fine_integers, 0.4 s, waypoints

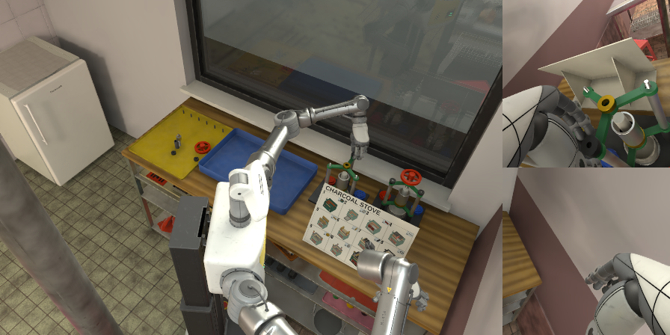R 534 -177 1254, 0 0 -100, 100 0 0, 104, tips 9 -10 133, 25 112 135, 6 113 135, -11 113 131. L 520 629 1040, 0 -1 -100, -23 97 -1, 32, tips 14 -26 134, 25 -73 134, 7 -76 134, -11 -43 71. Base. Camera 159 -739 2407, -6 67 -74, 100 8 -1
53378,-17702,125436,-22211,-22209,43,10370,876,-999,13306,2486,11225,13492,649,11268,13534,-1135,11309,13134,51991,62916,104009,-3574,31188,-114,3229,1449,-2558,13377,2498,-7261,13423,732,-7554,13441,-1105,-4323,7119,0,0,0

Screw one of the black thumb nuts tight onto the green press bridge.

53228,-17627,125512,-22209,-22210,46,10370,877,-993,13308,2491,11221,13493,655,11266,13535,-1140,11305,13136,51761,63196,104021,-15079,27542,17,3120,1453,-2691,13387,2588,-7412,13546,723,-7485,13497,-1107,-4322,7129,-11,15,-7
